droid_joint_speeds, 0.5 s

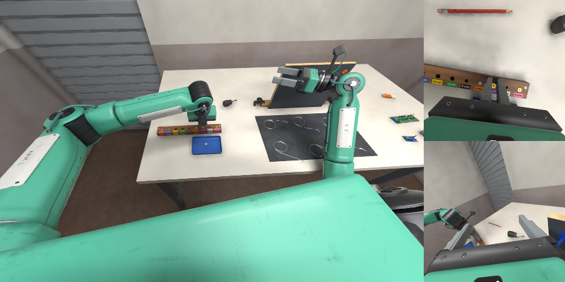R joints 15 35 23 113 -81 71 -27, 567 -361 243, 62 78 -7, 76 -62 -19, 110. L joints 77 12 -85 97 -118 90 77, 564 -64 38, 26 -3 -97, -13 -99 0, 11. Torso joints 552. Camera 126 -16 532, 56 -12 -82, -20 -98 0

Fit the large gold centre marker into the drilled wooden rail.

[0.00, 0.00, 0.00, 0.00, 0.00, 0.00, 0.00, 0.00, 0.04, 0.02, 0.03, 0.03, 0.04, 0.04, 0.00, 1.00, 0.000]
